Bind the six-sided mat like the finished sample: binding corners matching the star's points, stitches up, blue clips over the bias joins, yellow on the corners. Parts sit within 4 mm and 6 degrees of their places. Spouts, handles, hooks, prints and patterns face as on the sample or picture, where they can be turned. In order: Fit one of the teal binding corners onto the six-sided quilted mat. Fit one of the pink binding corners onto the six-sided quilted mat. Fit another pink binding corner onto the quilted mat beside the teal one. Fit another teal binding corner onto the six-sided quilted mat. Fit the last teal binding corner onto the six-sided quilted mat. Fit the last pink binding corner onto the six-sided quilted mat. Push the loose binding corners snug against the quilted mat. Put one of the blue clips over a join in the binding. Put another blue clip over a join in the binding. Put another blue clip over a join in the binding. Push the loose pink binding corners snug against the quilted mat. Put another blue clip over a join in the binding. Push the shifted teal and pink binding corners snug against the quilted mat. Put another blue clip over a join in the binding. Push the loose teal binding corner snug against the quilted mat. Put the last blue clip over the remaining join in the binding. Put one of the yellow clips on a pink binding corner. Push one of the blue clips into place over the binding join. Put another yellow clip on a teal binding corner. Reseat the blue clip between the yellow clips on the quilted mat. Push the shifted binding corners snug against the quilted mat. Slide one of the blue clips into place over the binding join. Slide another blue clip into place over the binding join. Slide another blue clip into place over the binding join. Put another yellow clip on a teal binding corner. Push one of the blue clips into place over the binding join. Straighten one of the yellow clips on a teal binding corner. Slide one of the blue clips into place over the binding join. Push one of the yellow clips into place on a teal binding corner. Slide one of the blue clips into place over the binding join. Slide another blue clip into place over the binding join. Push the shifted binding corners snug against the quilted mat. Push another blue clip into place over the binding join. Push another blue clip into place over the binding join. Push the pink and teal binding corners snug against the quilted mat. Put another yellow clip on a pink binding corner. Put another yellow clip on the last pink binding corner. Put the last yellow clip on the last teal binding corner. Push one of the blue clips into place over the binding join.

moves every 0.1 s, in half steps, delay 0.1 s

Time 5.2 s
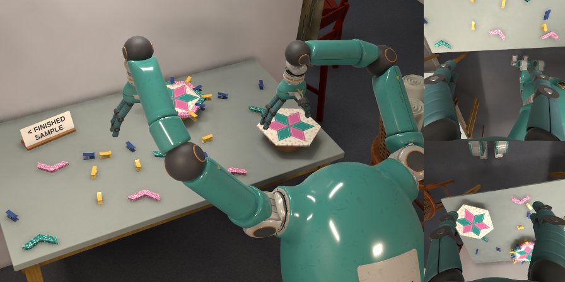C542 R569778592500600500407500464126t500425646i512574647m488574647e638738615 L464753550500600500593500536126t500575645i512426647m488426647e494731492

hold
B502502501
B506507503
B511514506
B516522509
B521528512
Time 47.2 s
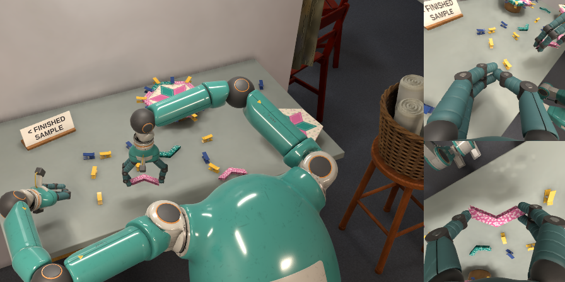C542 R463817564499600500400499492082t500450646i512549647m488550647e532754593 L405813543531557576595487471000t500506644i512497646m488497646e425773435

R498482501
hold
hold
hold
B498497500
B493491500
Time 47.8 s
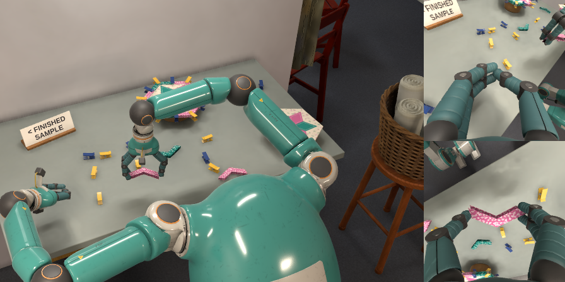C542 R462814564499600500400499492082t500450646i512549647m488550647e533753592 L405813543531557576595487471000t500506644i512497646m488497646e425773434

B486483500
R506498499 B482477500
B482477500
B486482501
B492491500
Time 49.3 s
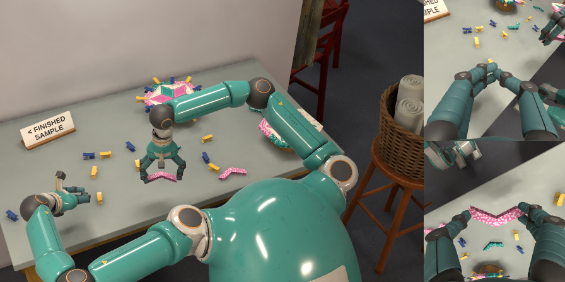C542 R476814561499600500400499492082t500450646i512549647m488550647e546753589 L420813541532557575594487470000t500506644i512497646m488497646e438772432

R503500501 L566484546496508502500
R512500505500504500500 L585484556496512502500
R525500513500510500500 L597486566497514504500
R550500525500518500500 L604488571497514504500
R573500533499526498500 L605490573496514502500
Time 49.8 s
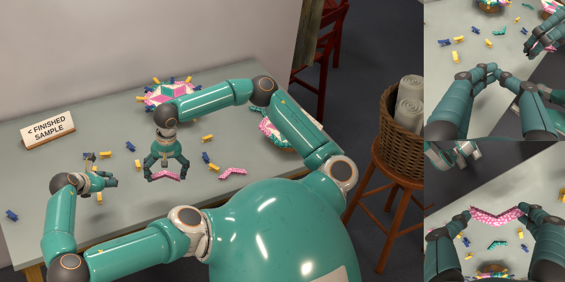C542 R482814563499600500400499499082t500450646i512549647m488550647e551752594 L444809557539561569591488460000t500506644i512497646m488497646e431767442

R595500544497532499500e586482554 L605492573496516502500
R609502550499538498500e604478553 L607492572498516501500
R614504552499542498500e613482548 L608494569498514501500
R616504551499542498500e615488540 L609496566498514501500
R614504552498542496500e617494532 L608496565498514501500
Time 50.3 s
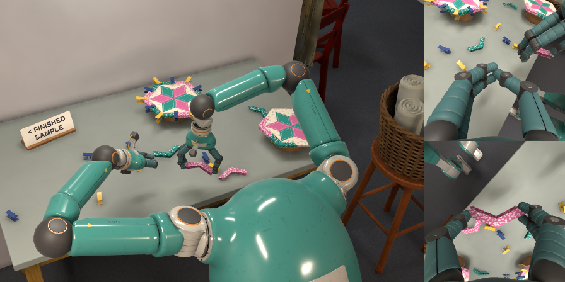C542 R510814576499600499406500534082t500450646i512549647m488550647e579747607 L473808575547563562584488447000t500506644i512497646m488497646e419766469

R613504553498542496500e619498522 L609496564500514500500e483498632
R612504551498544496500e623502513 L609498564500514500500e496492636
R611504549498544496500e623506504 L609500564500516500500e511492637
R611504549500546496500e622510495 L609502564499516498500e524494637
R611502549501548497500e624516485 L612500564499514498500
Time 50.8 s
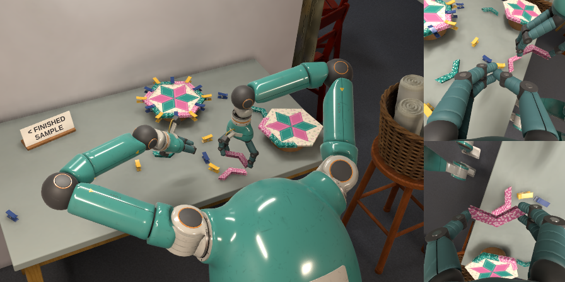C542 R537815588501600497424502565082t500450646i512549647m488550647e606748610 L500807590555563555577488437000t500506644i512497646m488497646e418765498

R607504547501550497500e619520476 L609502564500514500500
R604504546500552496500e613524469 L609504564502514499500
R602504545500554496500e604526462 L608504565502514499500
R598504542500554496500 L608504565502516499500
R595504542500558496500 L610506565501516497500
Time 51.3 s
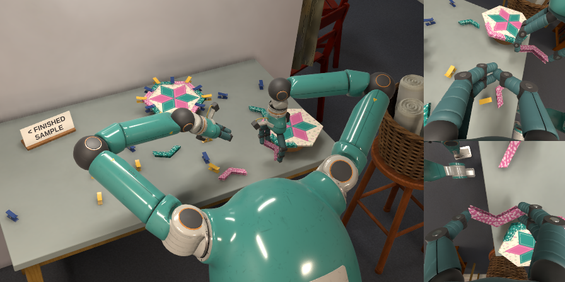C542 R566816601501600497464504593082t500450646i512549647m488550647e638754603 L530808607562563546567487427000t500506644i512497646m488497646e432764532

R591506537500562496500 L609510566501514497500
R582506533500564496500 L606510565503514496500
R575506530502564495500 L608510565504516498500e596528573
R566506526502566495500 L609512566503516496500
R557506521502566495500 L609512566504514495500
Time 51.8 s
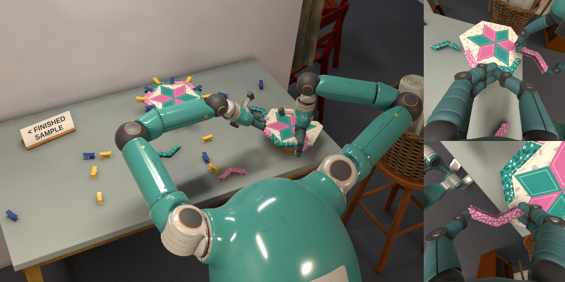C542 R590818611502600495528504596082t500450646i512549647m488550647e660763588 L563810626571561536554487417000t500506644i512497646m488497646e462773559

R548506517501566493500 L602516563504512495500
R542504514501566493500 L596516560504512495500
R535506510502562495500 L579516548503510496500
R529508507502556495500 L558518535504508498500
R521514505503542496500 L529520521
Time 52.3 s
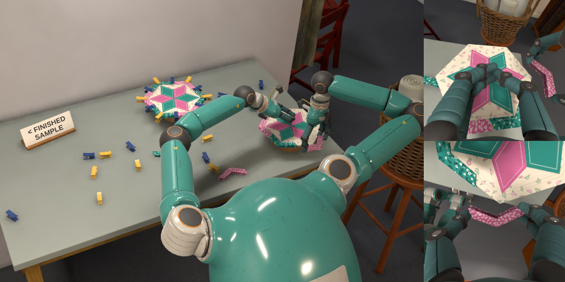C542 R602820614504600494576501565082t500450646i512549647m488550647e665766582 L586815639576558530545487411000t500506644i512497646m488497646e490785568

R512522505501526497500 L508522507
R505526509501512497500 L499514503
R500524513
R499514510500500500500
hold
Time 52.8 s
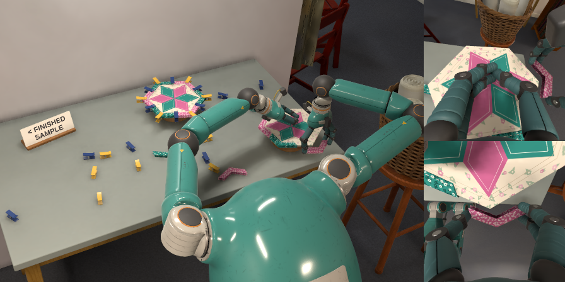C542 R603825617505600494584499554082t500450646i512549647m488550647e665767582 L588818640576557530544487411000t500506644i512497646m488497646e492787568

hold
hold
hold
R497496506497502504500 L497512499
R495494512496502505500 L495524498
R496496514496502505500 L495526498
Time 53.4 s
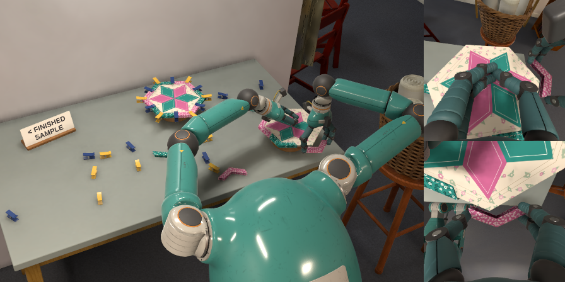C542 R603825618503600492584502554082t500450646i512549647m488550647e665766583 L587820640576557530544487411000t500506644i512497646m488497646e491789568

R498500513 L497518499
R500500516500500500500
R500500521 L499512498
R500500516 L500498500
L500482500
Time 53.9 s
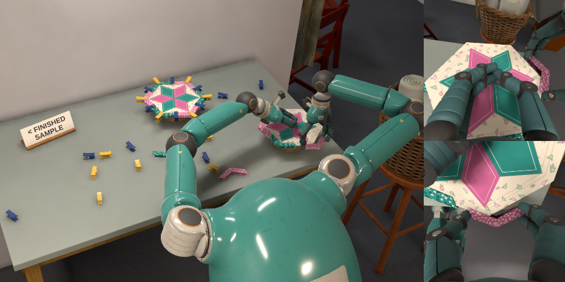C542 R602825621502600491584503554082t500450646i512549647m488550647e664766585 L587821640577557530544487411000t500506644i512497646m488498645e491790568

L500480500
hold
hold
hold
Rt500494500i500507500m500505500
Rt500492499i500507499m500506499
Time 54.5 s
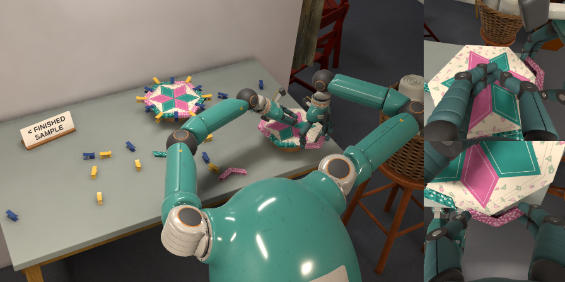C542 R602825622502600491584503554083t500450646i512549647m488551647e663766585 L587818640576557530544487411000t500506644i512497646m488497646e491788568

Rt500491499i500507499m500507499
Ri500507499
Rt500498500i500504500m500500501
Rt500499501m500498501
Ri500501501
Ri500501500
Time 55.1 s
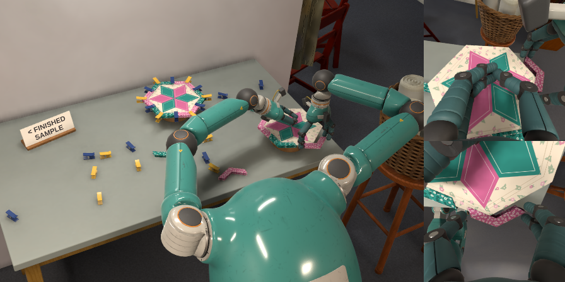C542 R602825622502600491584503554099t500441646i512559646m488555647e663766585 L587818640576557530544487411000t500506644i512497646m488497646e491788568

Rt500498500i500502500
Rt500497500i500502500
hold
Rt500497500i500502500
R502502499500498500500
R511502494498484501500
R520504487499472503500
R522502486499480503500
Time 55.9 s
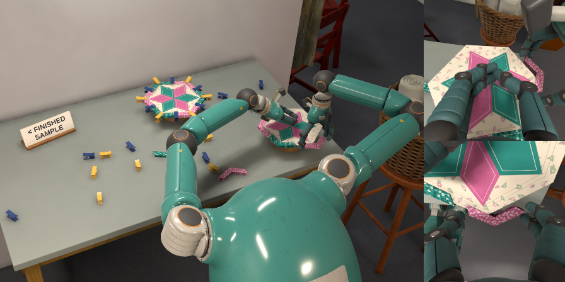C542 R604825621503600491580503560104t500437646i512562646m488555647e664766584 L587818640576557530544487411000t500506644i512497646m488497646e491788568

R519500485e516514482
R514500479
R506500469 L500502500
R491500455 L500510500
R477500444 L498522501
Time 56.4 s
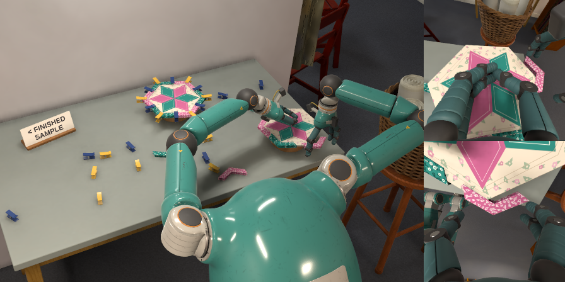C542 R606825613502600491576504564104t500437646i512562646m488555647e669769578 L587819640576557530544487411000t500506644i512497646m488497646e491788568

R470500448 L498524501
R468500458 L498518501
R469500476
R471502493
R475502500 L499514498
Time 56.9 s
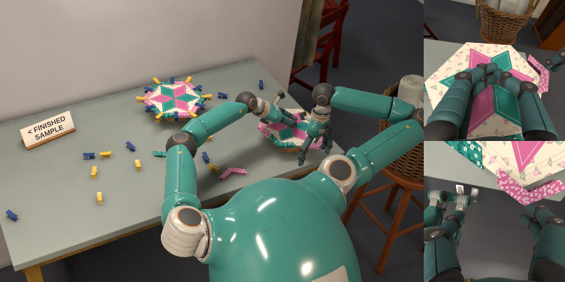C542 R598825604502600491576504564104t500437646i512562646m488555647e667768581 L587821640577557531545487411000t500506644i512497646m488499645e490790568

R479500502500498500500
R483500507
R485500510500500500500 Lm500498501
R488500511
R490500510
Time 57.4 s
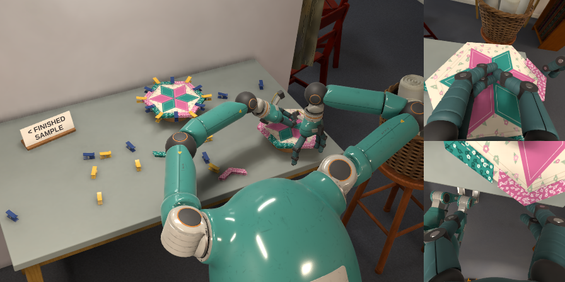C542 R594825605503600491576504565104t500437646i512562646m488555647e663766585 L586821640577557530545487411000t500506644i512498646m488500644e490790568

R492500507 Lt500499499
R499500503 L500510500
R506502499i500501501 L502496499m500497502
R510502497i500502501 L502482499t500499500
R507500496i500501501 L503480501
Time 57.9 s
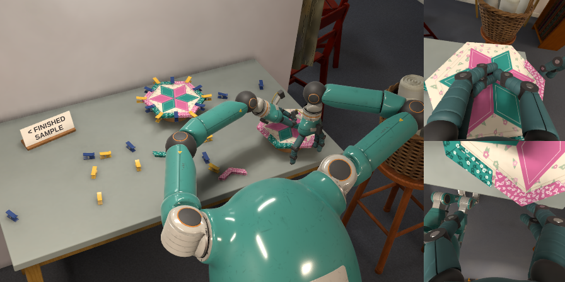C542 R594825606502600491576504565105t500437646i512563647m488555647e663766585 L587820640576557530544487411000t500506644i512498646m488497646e490789568

hold
Ri500499500 L500498500
R500500500
R502498499t500503500i500498499m500504500 L497498499m500501500
R503492494i500497499 L492494493
R506486490t500502500i500501500 L482488483
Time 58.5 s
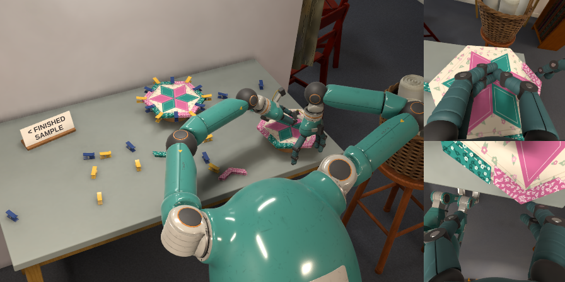C542 R594825605503600491576504565104t500438646i512562647m488556647e664766584 L586818640576557530545487411000t500506644i512498646m488497646e489787568

R502474499t500501500i500498500m500502500 L462482464e437476493
R493468513500502500500 L439478446e406468482
R477476537502504499500 L421476429
R460490560502508499500 L410478417
R434500575504510500500 L403482414
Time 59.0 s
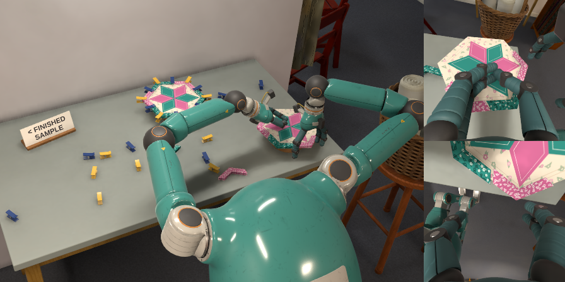C542 R593819608502600492577503564103t500439646i512560647m488559647e662765586 L574813629576557531545488411000t500506644i512498646m488497646e471781564

R413502574504510500500e416468568 L402486412
R393502558504510500500e402464567 L403490409
R383500540507510501500e395468559 L404492411t500499500
R378502523505508502500e393476551 L404496411497502499500
R375502513504506500500 L402498412
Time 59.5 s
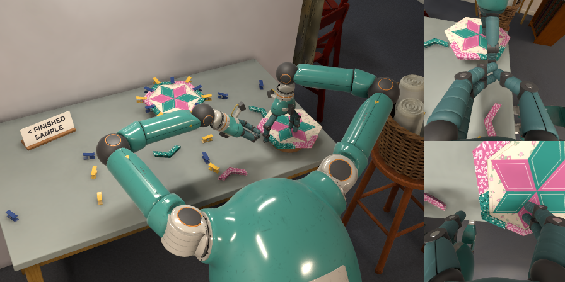C542 R566819625502600495583501556102t500440646i512559647m488559647e633756606 L545809603576557531545488411000t500506644i512498646m488497646e436776541

R375502504503506501500 L402504412e420504391
R374504498503506501500 L405508413
R375510492503506501500 L414512421
R376518490503504501500e380502510 L428514434
R376522490504504503500e385506501 L450514454
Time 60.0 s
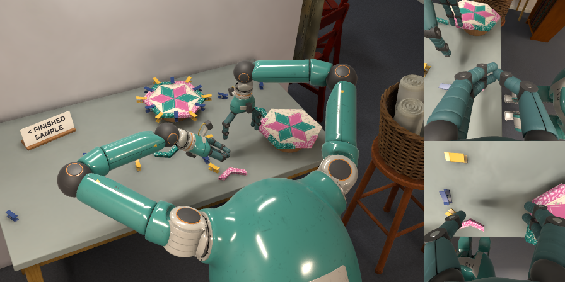C542 R532821625502600497586500551102t500440646i512559647m488559647e601754613 L521811581576557530545487411000t500506645i512498646m488497646e419778512

R378520489504504503500e381512494 L471512472
R379520486503504501500e380518485 L487508489
R380520483503504501500e383524477
R377520483503504501500e379530465 L498500501
R380516483504504503500e383534456
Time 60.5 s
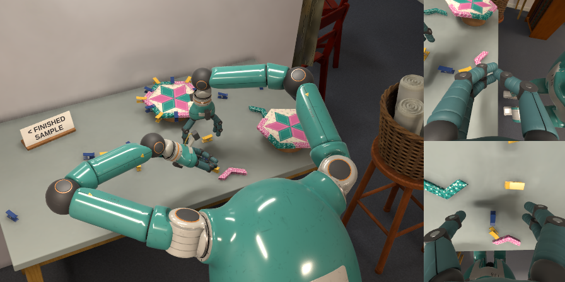C542 R499826621502600499588499548102t500440646i512559647m488559647e568760608 L515813576576557530544487411000t500506645i512498646m488497646e417779506

R396516484e396534451
R415514489501502502500
R444512494501502502500
R473512496
R490506499
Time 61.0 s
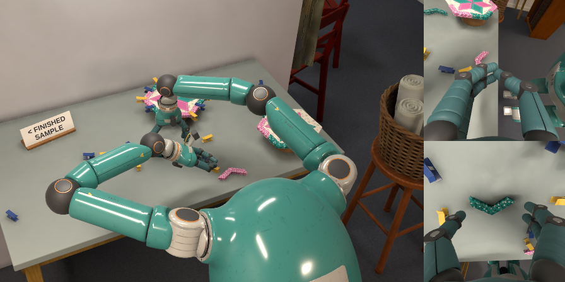C542 R476830618501600500589499546102t500440646i512559647m488559647e548768598 L515813576576557530544487411000t500506645i512498646m488497646e417779506

hold
hold
hold
hold
R498510505
R495520507502500499500
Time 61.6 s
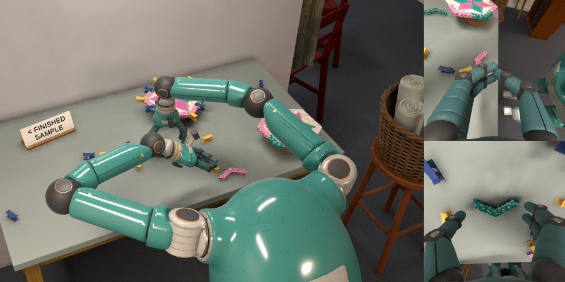C542 R476831618501600500589499546102t500440646i512559647m488559647e547769598 L515813576576557530544487411000t500506645i512498646m488497646e417779506

R496532505
R498538501
R501534502
R500522500
R500510500
